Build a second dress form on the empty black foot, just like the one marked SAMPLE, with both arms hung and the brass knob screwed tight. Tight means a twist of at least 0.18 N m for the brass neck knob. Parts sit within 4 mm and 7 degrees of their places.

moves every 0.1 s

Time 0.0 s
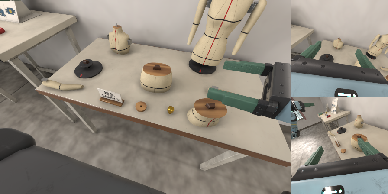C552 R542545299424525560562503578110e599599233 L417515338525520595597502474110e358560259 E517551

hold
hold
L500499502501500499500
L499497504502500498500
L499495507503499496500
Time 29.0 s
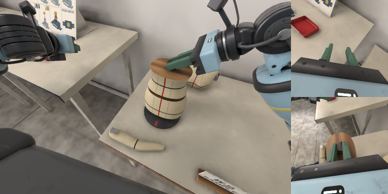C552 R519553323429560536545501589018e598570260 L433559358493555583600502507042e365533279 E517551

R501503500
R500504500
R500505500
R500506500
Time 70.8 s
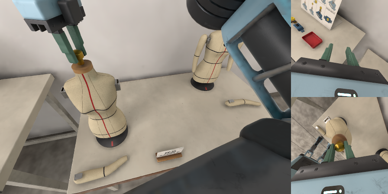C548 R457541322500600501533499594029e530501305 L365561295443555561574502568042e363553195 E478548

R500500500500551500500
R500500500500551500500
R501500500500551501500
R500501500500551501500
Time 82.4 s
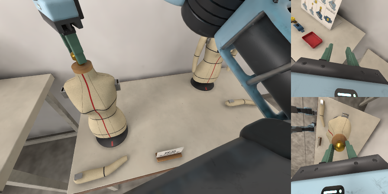C548 R457541322500600501426499568037e530506307 L365561295443555561574502568042e363553195 E478548

R500500500500446499500
R500500500500446499500
R499500500500446499500e500502500
R500500500501445499500
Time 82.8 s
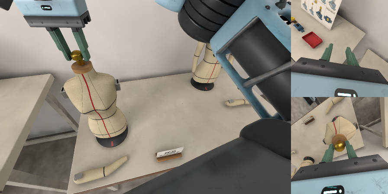C548 R457541323500600501400500494037e529508308 L365561295443555561574502568042e363553195 E478548

R500500500501445499500
R500500500500447499500e500503501
R500500500500455499500
R500500500500465500489
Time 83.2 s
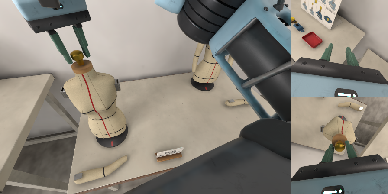C548 R457541322500600502432501427037e529509309 L365561295443555561574502568042e363553195 E478548

R500501500500480500500
R500500500500492500500
hold
hold
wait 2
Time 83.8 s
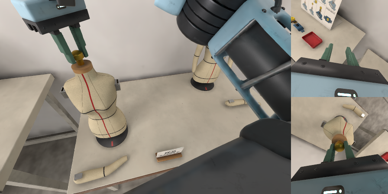C548 R456541322499600502446501416029e529510309 L365561295443555561574502568042e363553195 E478548

R500500500500512500500
R500500500500526500500
R500500500499539501500
R500500500499549501500e501494498
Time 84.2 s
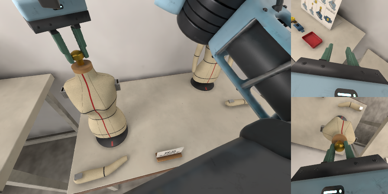C548 R456541322500600501421501439029e529509309 L365561295443555561574502568042e363553195 E478548

R500500500499553501500
R500500500500554501500
R500500500500554501500
R500500500500554501500e503493497
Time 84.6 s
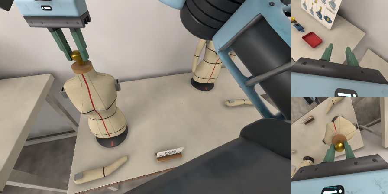C548 R456541322500600502400500504029e530506308 L365561295443555561574502568042e363553195 E478548

R500500500499554501500
R500500500499555501500
R500500500500554501500
R500500500500554501500e502490495
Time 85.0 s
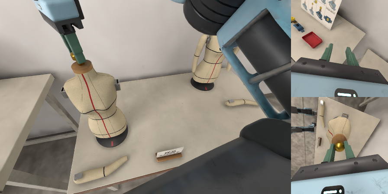C548 R456541322500600501441499581029e530504307 L365561295443555561574502568042e363553195 E478548

R500501500500554501500
R500501500500555501500
R500501500500554501500
R500501500500554501500
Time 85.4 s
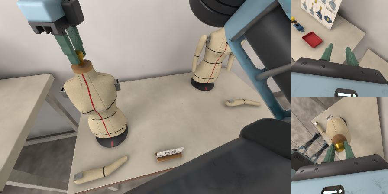C548 R457541322499600502517499599029e531500305 L365561295443555561574502568042e363553195 E478548

R500501500500554501500
R500501501500554501500
R500501501499554501500e499490493
R500501500499554501500
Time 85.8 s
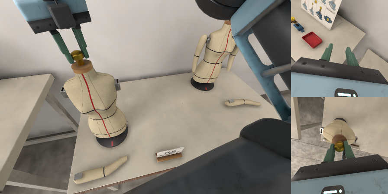C548 R456541322499600502583500556029e531497302 L365561295443555561574502568042e363553195 E478548

R500501500500554501500
R500501501500555500500
R500501501499554500500
R500501501500554501500
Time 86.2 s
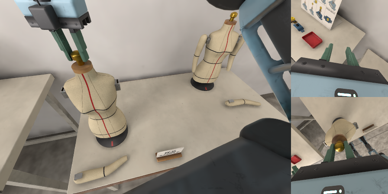C548 R456541322500600502599500489029e530493300 L365561295443555561574502568042e363553195 E478548

R500501500500554501500
R500501500500554501500e498490490
R501501501499554501500
R501501501500553501500
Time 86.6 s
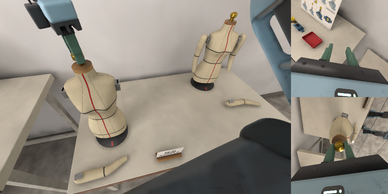C548 R456542323499600501553501415029e529490296 L365561295443555561574502568042e363553195 E478548

R500501500500544500500e499498497
R500501500500533500510
R500501501500519500508
R500501500500507500500
